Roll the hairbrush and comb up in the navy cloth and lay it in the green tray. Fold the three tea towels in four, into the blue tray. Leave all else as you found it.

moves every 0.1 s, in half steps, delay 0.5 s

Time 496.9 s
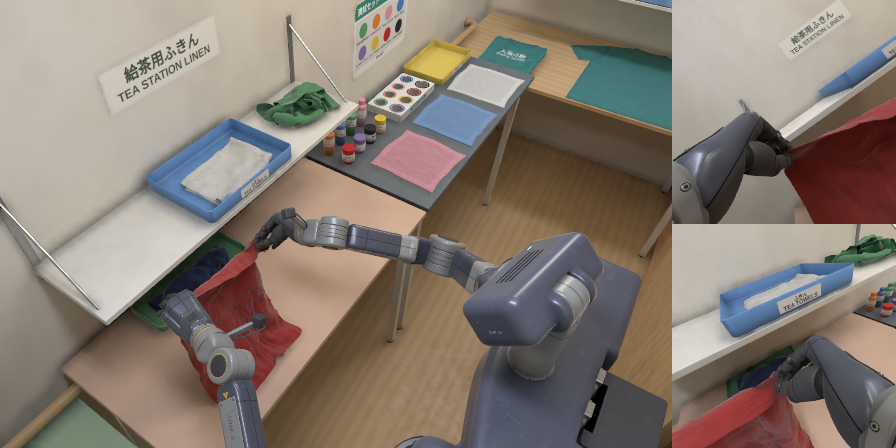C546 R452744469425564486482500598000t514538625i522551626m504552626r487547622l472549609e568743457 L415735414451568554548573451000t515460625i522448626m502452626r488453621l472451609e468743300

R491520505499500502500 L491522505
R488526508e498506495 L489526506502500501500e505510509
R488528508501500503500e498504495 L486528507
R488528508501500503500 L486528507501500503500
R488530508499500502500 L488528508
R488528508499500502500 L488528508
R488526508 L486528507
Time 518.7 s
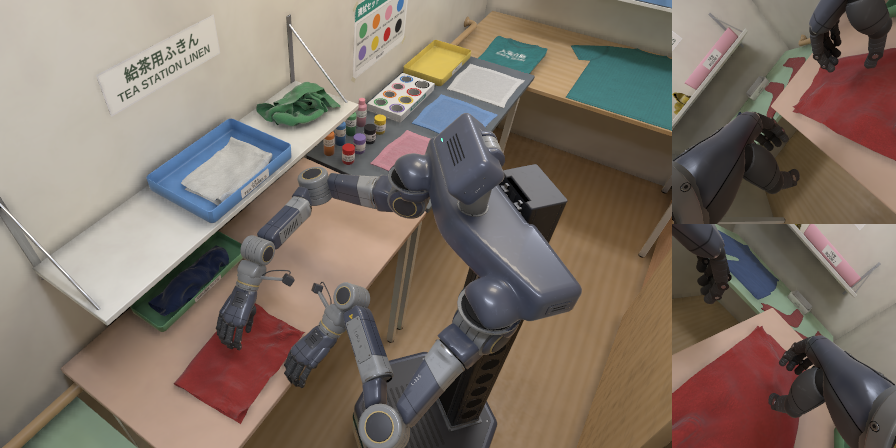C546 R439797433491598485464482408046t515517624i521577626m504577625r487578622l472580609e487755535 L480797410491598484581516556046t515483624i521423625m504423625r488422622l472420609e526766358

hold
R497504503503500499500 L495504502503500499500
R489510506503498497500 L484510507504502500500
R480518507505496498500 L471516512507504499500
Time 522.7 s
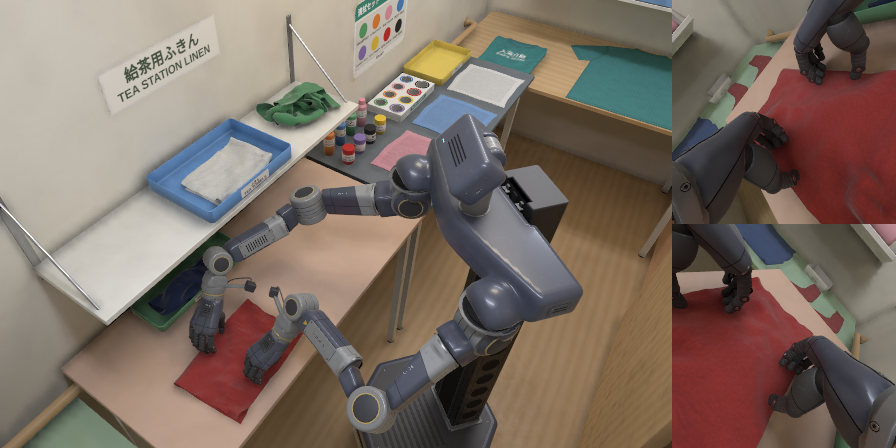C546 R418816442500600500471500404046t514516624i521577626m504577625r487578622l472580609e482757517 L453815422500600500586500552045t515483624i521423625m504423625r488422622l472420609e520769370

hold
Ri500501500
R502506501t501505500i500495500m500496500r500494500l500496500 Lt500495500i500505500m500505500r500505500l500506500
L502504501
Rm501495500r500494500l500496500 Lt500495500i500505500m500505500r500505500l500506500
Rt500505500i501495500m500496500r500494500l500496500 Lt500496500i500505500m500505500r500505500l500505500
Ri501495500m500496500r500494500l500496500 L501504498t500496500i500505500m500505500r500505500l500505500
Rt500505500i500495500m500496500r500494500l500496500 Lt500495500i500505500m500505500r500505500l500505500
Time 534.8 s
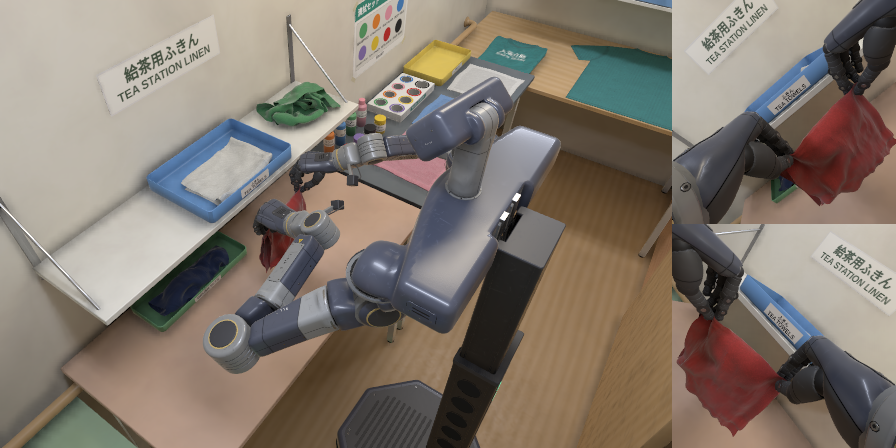C546 R476736515457590505410457509000t513538624i518552626m504553626r487547622l472549610e584726551 L459736478468590530565544438000t514461624i520448626m504449626r488453622l472451609e450719382

R503460499e500460500 L503460499e500460500
R503460499e500460500 L501458498e501460498
R503458499e500458500 L501458498e501460498
R503456497e497458501 L501456498e500458500
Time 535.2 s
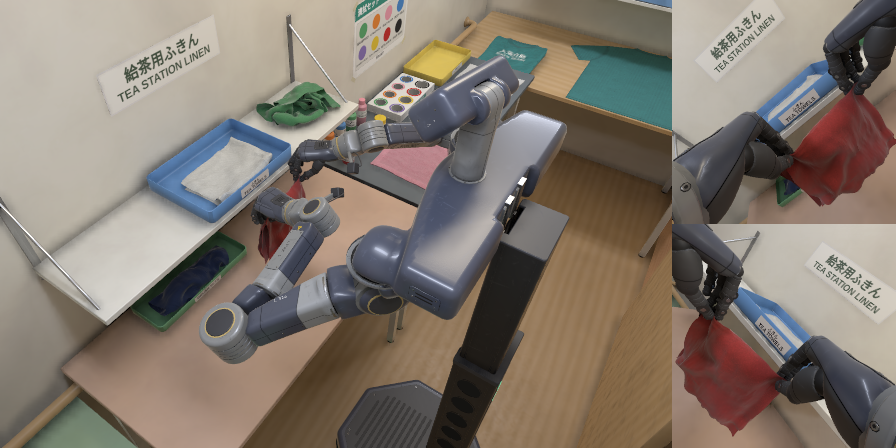C546 R475725515457590505410457509000t513538624i518552626m504552626r487547622l472549610e584716551 L459725478468590530565544438000t514460624i520448626m504449626r488453622l472451609e451710382

R502460496e498460499 L503460497e500460500
R501464498e501462498 L503464497e501462498
R503468499e503466497 L501468498e502464496
R503476499e503474497 L501476498e502472496
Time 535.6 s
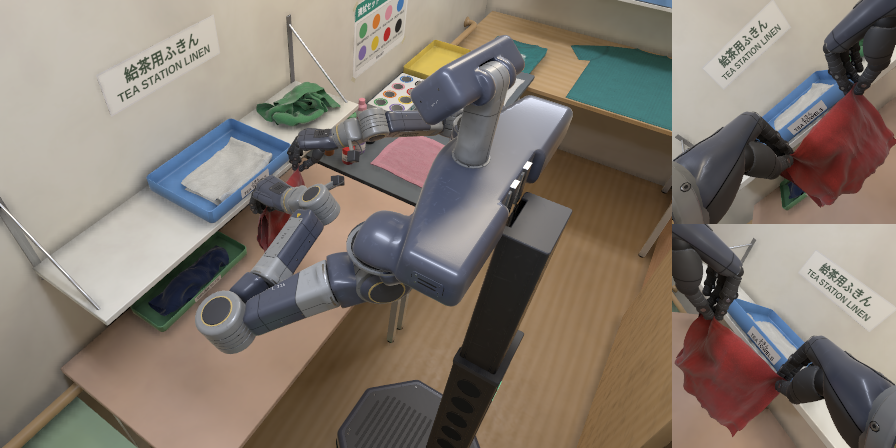C546 R476718515457590505410457509000t513538624i518552626m504552626r487547622l472549610e584707551 L459717478468590530565544438000t514460624i520448626m504449626r488453622l472451609e451701382

R503484499e500484500 L503484499e501484498
hold
hold
hold
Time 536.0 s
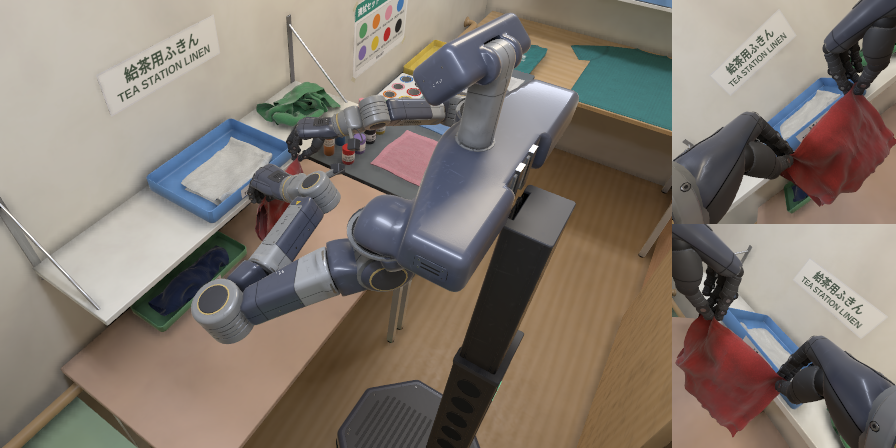C546 R476710515457590505410457509000t513538624i518552626m504552626r487547622l472549610e585698551 L459710478468590530565544438000t514460624i520448626m504449626r488453622l472451609e451692382

hold
hold
hold
hold
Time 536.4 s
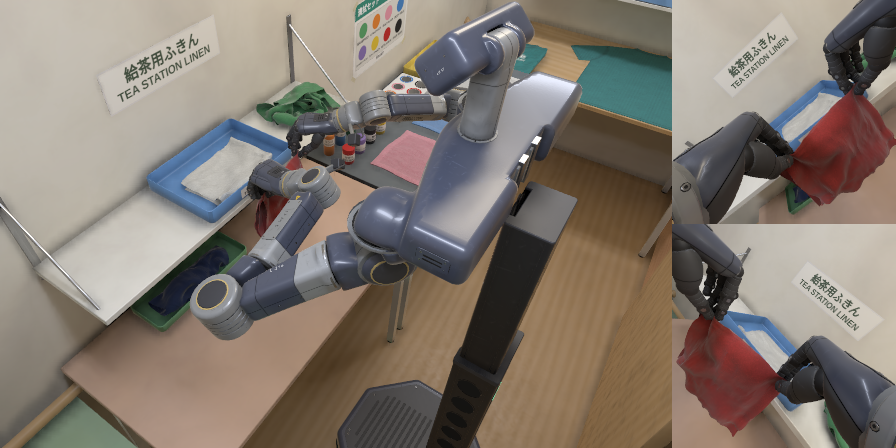C546 R476708515457590505410457509000t513538624i518552626m504552626r487547622l472549610e585697551 L459708478468590530565544438000t514460624i520448626m504449626r488453622l472451609e451690382

R502486496 L501486498
R500472496501502503500 L497472497501502503500
R498456495502506505500 L494456498503506503500
R497444497502506505500 L490444498502506505500e493470491
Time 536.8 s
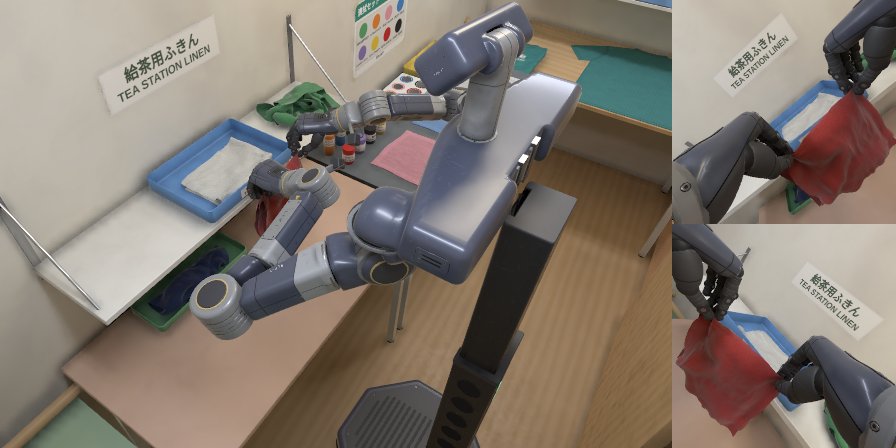C546 R476708515457590505410457509000t513538624i518552626m504552626r487547622l472549610e585697551 L459708478468590530565544438000t514461624i520448626m504449626r488453622l472451609e451690382

R494440498503506503500 L487442501502506505500e492464492
R492442499502506505500 L483444504502506505500e494468493
R488444502501508507500 L479446509502508505500e496474490
R487448505502508505500 L476448512504508506500e497476486
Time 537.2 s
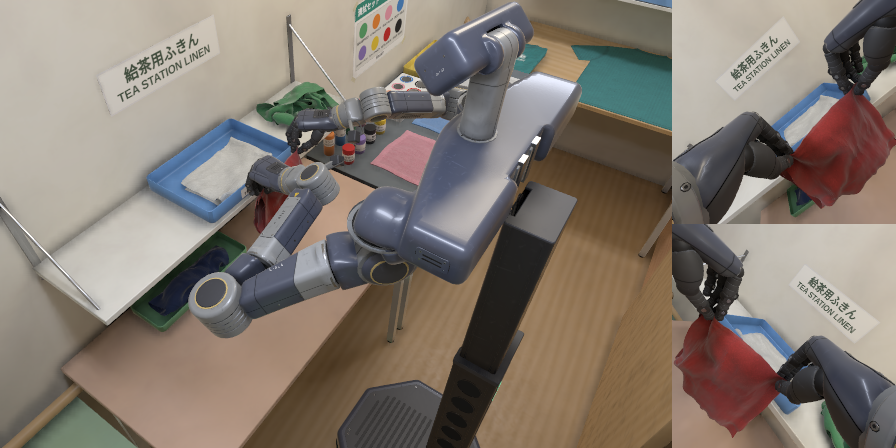C546 R475702514455589507411455510000t513538624i518552626m504553626r487547622l472549610e582695552 L458702478467589532564545438000t514461624i520448626m504449626r488453622l472451609e450688381

R481456509504508506500 L470456516504508506500e499484491
R478464512503508508500 L463464522504508506500e500492496
R471474518503506508500 L457472526504506506500e499496497
R464480524504506506500 L455480529504506506500e499498502
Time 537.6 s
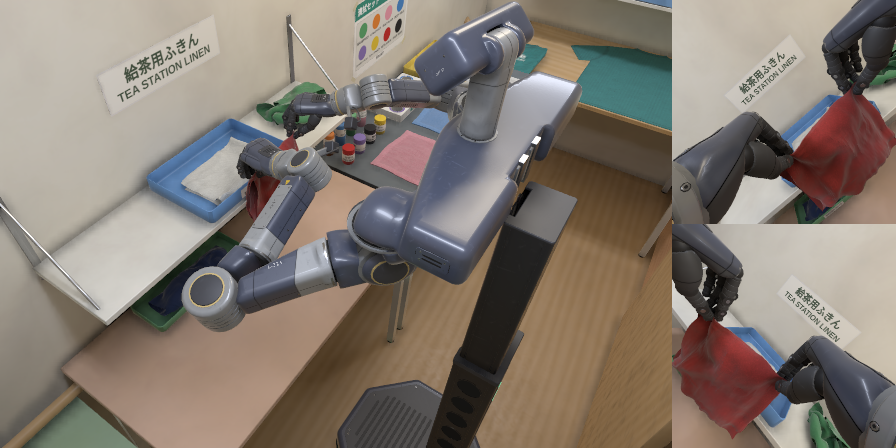C546 R472688515452587511414451515000t513538624i518552626m504553626r487547622l472549610e576688554 L453689480466587535558549435000t514461624i520448626m504449626r488453622l472451609e449681379

R460486529504504506500 L455486531504504506500e498500510
R457490530502504505500 L455490531504502506500e496502509
R457490530502504505500 L457490532504504506500
R457490530505504504500e481492499 L455492531
